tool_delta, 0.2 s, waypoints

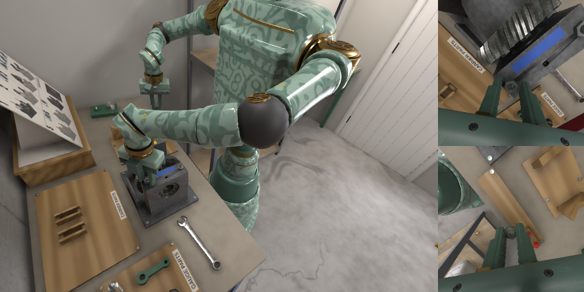R -210 507 754, -1 100 -1, -97 -1 -22, 16. L -160 513 380, 0 100 1, 95 0 -31, 27. Base. Camera 1501, 8 68 73, 99 -11 0

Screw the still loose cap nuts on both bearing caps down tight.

R553498469501500475484 L500500500 B500500500
